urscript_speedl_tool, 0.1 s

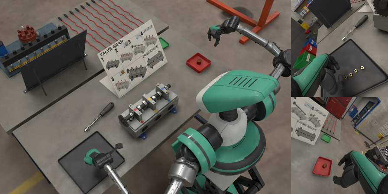R 362 1154 1270, 0 100 0, -43 0 90, 23, tips 15 21 125, 15 73 125, 6 44 74, -10 40 66, -21 39 59. L -259 1350 627, 1 100 1, 70 0 -71, 8, tips 18 -30 106, 18 -63 108, 6 -43 74, -10 -41 66, -21 -39 60. Base. Camera 1404, -1 80 61, 100 2 0

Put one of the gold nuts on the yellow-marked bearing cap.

speedl(in_tool([0.000, 0.000, 0.000, 0.00, 0.00, 0.00]), a=5) # right
rq_move(195) # right
set_thumb([0.000, 0.000, 0.000]) # right
set_index([0.000, 0.000, 0.000]) # right
set_middle([0.000, 0.000, 0.000]) # right
set_ring([0.000, 0.000, 0.000]) # right
set_little([0.000, 0.000, 0.000]) # right
speedl(in_tool([-0.011, 0.000, 0.086, 0.00, 0.00, 0.00]), a=5) # left
rq_move(233) # left
set_thumb([0.000, 0.000, 0.000]) # left
set_index([0.000, 0.000, 0.000]) # left
set_middle([0.000, 0.000, 0.000]) # left
set_ring([0.000, 0.000, 0.000]) # left
set_little([0.000, 0.000, 0.000]) # left
set_base([0.000, 0.000, 0.00])
